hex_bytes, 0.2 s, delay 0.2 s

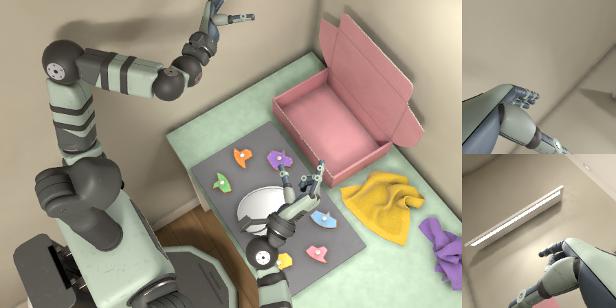R 78 940 392, 5 -16 99, 90 -43 -11, 55, tips 13 -8 104, 13 83 105, 6 36 62, -9 34 55. L -39 827 747, 92 -15 35, 36 6 -93, 81, tips 13 10 103, 18 -89 104, 3 -89 105, -11 -90 102. Camera 1473, -7 91 41, 100 8 0

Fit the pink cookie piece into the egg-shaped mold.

6818467E278F6938479138018227FC8007AB8018008008008008008007FF803803800800800000800800800800800800800800800800800800
